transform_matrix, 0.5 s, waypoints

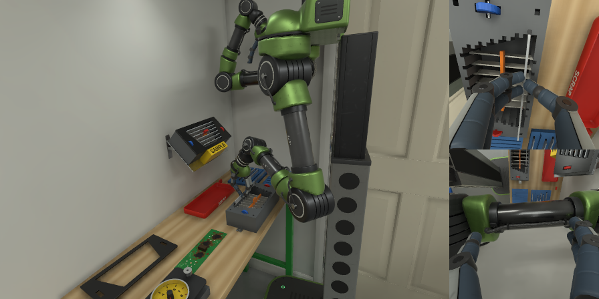R 253 -229 1513, 0 0 -100, 100 0 0, 126, tips 0 -75 146, 12 74 147, -12 74 147. L 295 65 952, -1 -1 -100, 99 -12 -1, 0, tips 0 7 145, 12 -7 146, -12 -7 146. Base. Camera -54 969 1471, 40 -86 -31, -92 -40 -7
right matrix: 0.000 1.000 -0.002 0.253 1.000 0.000 0.000 -0.229 0.000 -0.002 -1.000 1.513; gripper: 0.126; thumb: 0.000 -0.075 0.146; index: 0.012 0.074 0.147; middle: -0.012 0.074 0.147
left matrix: 0.115 0.993 -0.008 0.295 0.993 -0.115 -0.006 0.065 -0.007 -0.007 -1.000 0.952; gripper: 0.000; thumb: 0.000 0.007 0.145; index: 0.012 -0.007 0.146; middle: -0.012 -0.007 0.146
base: 0.000 0.000 0.000

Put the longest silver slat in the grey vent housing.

right matrix: 0.000 1.000 -0.003 0.253 1.000 0.000 0.001 -0.229 0.001 -0.003 -1.000 1.514
left matrix: 0.115 0.993 0.032 0.295 0.993 -0.114 -0.019 0.065 -0.015 0.034 -0.999 0.941; thumb: 0.000 -0.006 0.138; index: 0.012 0.006 0.140; middle: -0.012 0.005 0.140
